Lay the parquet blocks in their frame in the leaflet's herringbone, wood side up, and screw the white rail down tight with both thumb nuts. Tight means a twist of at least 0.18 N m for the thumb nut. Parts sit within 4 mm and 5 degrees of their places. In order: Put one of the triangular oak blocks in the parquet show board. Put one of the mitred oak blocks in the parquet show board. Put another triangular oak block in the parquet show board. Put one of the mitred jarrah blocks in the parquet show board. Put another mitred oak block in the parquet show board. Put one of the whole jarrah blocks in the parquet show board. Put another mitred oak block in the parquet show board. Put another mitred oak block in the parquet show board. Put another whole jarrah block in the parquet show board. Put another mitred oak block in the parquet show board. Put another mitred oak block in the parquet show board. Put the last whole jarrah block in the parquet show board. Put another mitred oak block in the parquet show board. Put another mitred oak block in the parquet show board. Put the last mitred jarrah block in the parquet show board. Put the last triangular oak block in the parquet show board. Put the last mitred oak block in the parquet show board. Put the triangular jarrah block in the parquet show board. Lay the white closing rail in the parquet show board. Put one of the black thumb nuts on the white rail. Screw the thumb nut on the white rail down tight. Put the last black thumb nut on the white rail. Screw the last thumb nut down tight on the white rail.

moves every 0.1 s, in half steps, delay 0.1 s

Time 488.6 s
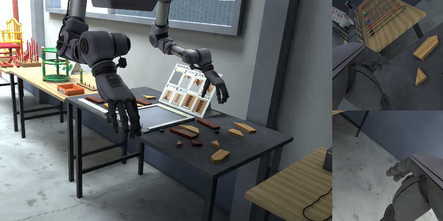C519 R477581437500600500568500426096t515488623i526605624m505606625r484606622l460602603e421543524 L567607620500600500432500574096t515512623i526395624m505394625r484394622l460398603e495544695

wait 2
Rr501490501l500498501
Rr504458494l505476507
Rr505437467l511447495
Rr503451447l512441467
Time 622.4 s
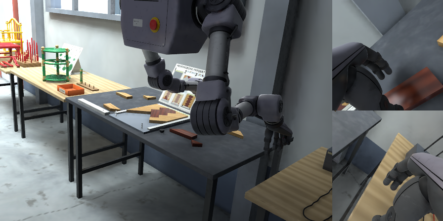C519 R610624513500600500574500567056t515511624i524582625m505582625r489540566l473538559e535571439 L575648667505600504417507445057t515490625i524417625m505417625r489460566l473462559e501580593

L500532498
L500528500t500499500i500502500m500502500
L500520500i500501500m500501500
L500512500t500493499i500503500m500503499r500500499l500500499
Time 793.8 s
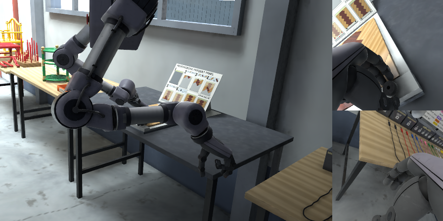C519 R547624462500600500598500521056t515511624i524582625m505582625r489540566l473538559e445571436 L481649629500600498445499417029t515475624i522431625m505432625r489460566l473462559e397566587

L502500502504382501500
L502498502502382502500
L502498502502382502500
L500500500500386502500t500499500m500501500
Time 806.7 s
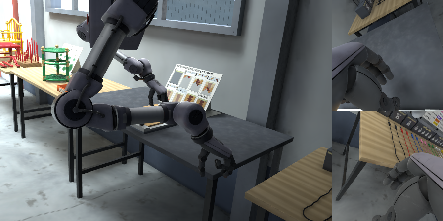C519 R547624462500600500598500521056t515511624i524582625m505582625r489540566l473538559e445571436 L499624625500600500407500537032t516477624i523430625m505430625r489460566l473462560e407537646

hold
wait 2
L500502500
hold
hold
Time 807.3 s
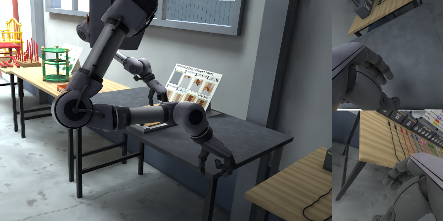C519 R547624462500600500598500521056t515511624i524582625m505582625r489540566l473538559e445571436 L499625626500600500407500537032t516477624i523430625m505430625r489460566l473462560e407537646

hold
hold
hold
hold
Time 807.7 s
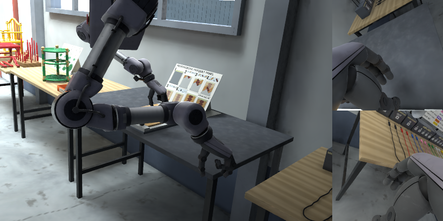C519 R547624462500600500598500521056t515511624i524582625m505582625r489540566l473538559e445571436 L499625626500600500407500537032t516477624i523430625m505430625r489460566l473462560e407537646

hold
hold
hold
hold
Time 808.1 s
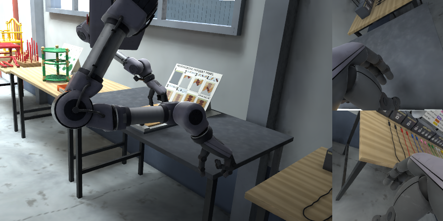C519 R547624462500600500598500521056t515511624i524582625m505582625r489540566l473538559e445571436 L499625626500600500407500537032t516477624i523430625m505430625r489460566l473462560e407537646

done
